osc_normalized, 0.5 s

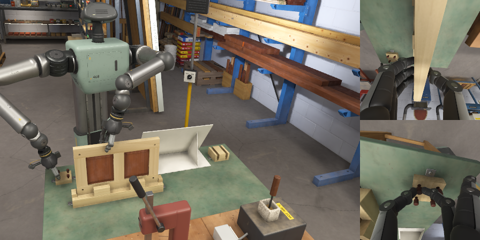R 257 -346 50, 0 26 -97, -100 2 0, 7, tips 0 -15 144, 23 93 137, 0 10 146, -23 97 134. L 494 -170 297, -9 -30 -95, 96 -28 0, 18, tips 0 19 145, 23 -17 147, 0 -17 147, -23 -17 147. Base. Camera 1597 -648 1033, -70 57 -44, 60 79 7

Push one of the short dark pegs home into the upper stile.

[0.022, 0.014, 0.307, 0.019, -0.058, -0.028, 1.00, 0.000, 0.010, 0.004, 0.000, -0.028, 0.018, 0.000, -0.010, 0.004, 0.000, -0.051, 0.032, 0.000, 0.000, 0.000, 0.000, 0.000, 0.000, 0.94, 0.000, 0.000, 0.000, 0.000, 0.000, 0.000, 0.000, 0.000, 0.000, 0.000, 0.000, 0.000, 0.000, 0.000, 0.000]
